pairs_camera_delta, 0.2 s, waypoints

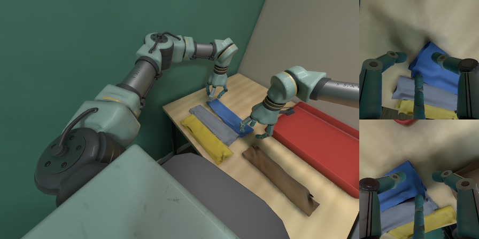R 318 46 531, 0 63 77, -48 68 -56, 52, tips 0 -34 146, 30 17 147, -30 17 147. L 189 -131 677, 0 64 77, 100 -2 2, 50, tips 0 33 146, 28 -16 147, -28 -17 146. Base. Camera 481, 0 -64 -77

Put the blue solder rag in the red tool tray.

R: position x=+1 y=+4 z=+6 grip=+1 thumb thumb_x=+0 thumb_y=+0 thumb_z=+0 index index_x=+0 index_y=+0 index_z=+0 middle middle_x=+0 middle_y=+0 middle_z=+0 | L: position x=+0 y=+4 z=+6 thumb thumb_x=+0 thumb_y=+0 thumb_z=+0 index index_x=+0 index_y=+0 index_z=+0 middle middle_x=+0 middle_y=+0 middle_z=+0 | base forward=+0 left=+0 turn_left=+0.0
